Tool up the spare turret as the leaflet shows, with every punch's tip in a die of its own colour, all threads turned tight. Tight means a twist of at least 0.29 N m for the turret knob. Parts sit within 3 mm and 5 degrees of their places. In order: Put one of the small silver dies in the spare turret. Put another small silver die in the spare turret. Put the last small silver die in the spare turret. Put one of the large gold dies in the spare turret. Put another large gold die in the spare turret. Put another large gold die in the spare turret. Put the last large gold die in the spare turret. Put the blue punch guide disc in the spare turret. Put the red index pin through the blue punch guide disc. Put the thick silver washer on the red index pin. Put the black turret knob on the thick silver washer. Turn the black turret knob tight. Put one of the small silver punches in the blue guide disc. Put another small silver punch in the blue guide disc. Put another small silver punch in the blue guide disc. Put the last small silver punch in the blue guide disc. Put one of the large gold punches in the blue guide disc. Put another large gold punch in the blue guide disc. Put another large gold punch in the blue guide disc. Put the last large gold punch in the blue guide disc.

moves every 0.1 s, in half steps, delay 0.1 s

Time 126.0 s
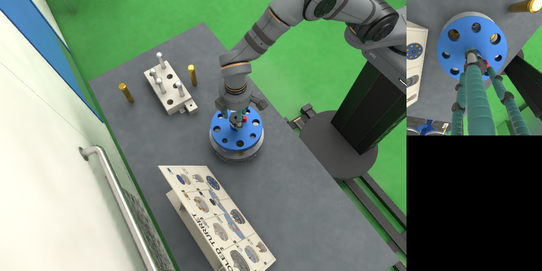C564 R504730374500600500481500598059e549623394

R500500500500396500500
R500500500500398500500
R500500500500398500500
R500500500500398500500
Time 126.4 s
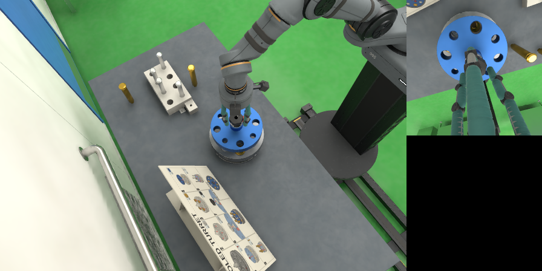C564 R504730374500600500418500557059e549624395

R500500500500398500500
R500500500501398498500
R500500500501398498500
R500500500500398500500
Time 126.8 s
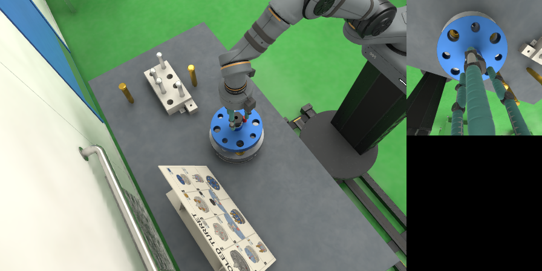C564 R504730374500600500403500474059e549624396

R499500502500398500500
R500500500500420500500
R500500500500462500500
R500500500500490500500
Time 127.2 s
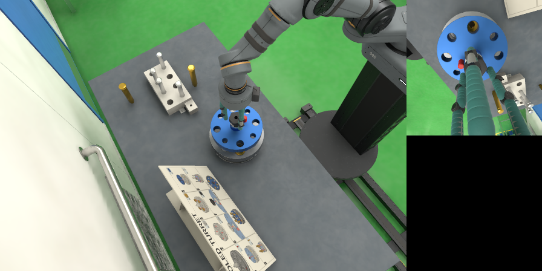C564 R504730374500600500438500421059e548625397

R500500500
R500500500500502500481
hold
hold
